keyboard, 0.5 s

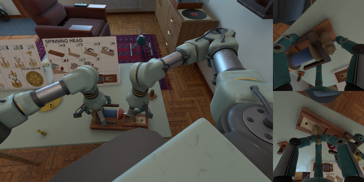R -9 535 294, -14 99 -2, -99 -14 6, 13, tips 0 -13 146, 12 7 146, -13 8 146. L -174 558 300, 1 100 -2, -100 1 4, 109, tips 0 57 147, 57 -31 147, -57 -31 147. Base. Head -32 52. Camera 1429, 0 79 61, 100 0 0

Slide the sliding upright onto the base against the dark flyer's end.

R> a7 f1 x13 L> w1 j1 x15
